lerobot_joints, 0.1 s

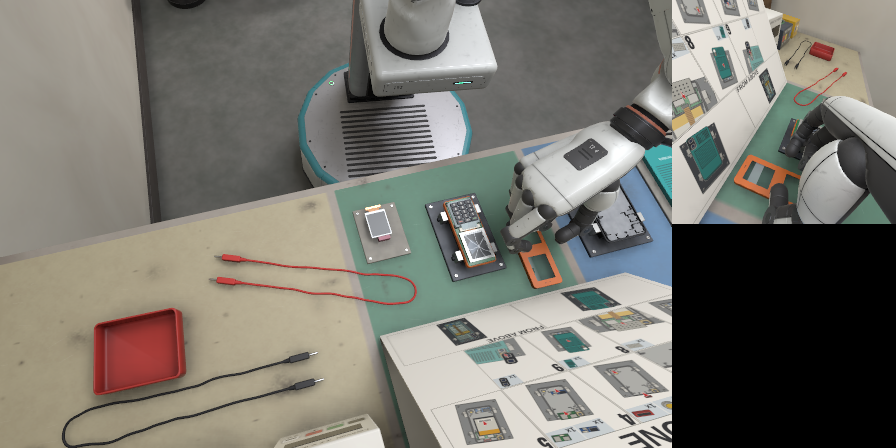R joints -23 13 105 -69 73 114, 652 73 33, 36 4 -93, 15 -99 2, 25, tips 23 35 155, 23 100 157, 9 62 104, -14 57 93, -31 55 84. Torso joints 301. Camera 797 -280 605, -35 5 -94, 11 99 1
{"j1.pos": -22.5, "j2.pos": 12.9, "j3.pos": 105.4, "j4.pos": -69.1, "j5.pos": 73.2, "j6.pos": 114.5, "grip.pos": 18, "thumb_x.pos": 23.4, "thumb_y.pos": 34.6, "thumb_z.pos": 154.7, "index_x.pos": 23.5, "index_y.pos": 99.5, "index_z.pos": 156.6, "middle_x.pos": 8.9, "middle_y.pos": 61.8, "middle_z.pos": 104.1, "ring_x.pos": -13.7, "ring_y.pos": 56.7, "ring_z.pos": 92.9, "little_x.pos": -30.5, "little_y.pos": 55.1, "little_z.pos": 83.6, "t1.pos": 301.4}

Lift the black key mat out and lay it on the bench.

{"j1.pos": -20.5, "j2.pos": 8.0, "j3.pos": 108.3, "j4.pos": -68.9, "j5.pos": 73.0, "j6.pos": 111.9, "grip.pos": 17, "thumb_x.pos": 23.3, "thumb_y.pos": 36.0, "thumb_z.pos": 154.4, "index_x.pos": 23.6, "index_y.pos": 97.0, "index_z.pos": 156.7, "middle_x.pos": 8.8, "middle_y.pos": 62.1, "middle_z.pos": 105.3, "ring_x.pos": -13.7, "ring_y.pos": 56.8, "ring_z.pos": 94.0, "little_x.pos": -30.2, "little_y.pos": 55.3, "little_z.pos": 84.6, "t1.pos": 301.4}
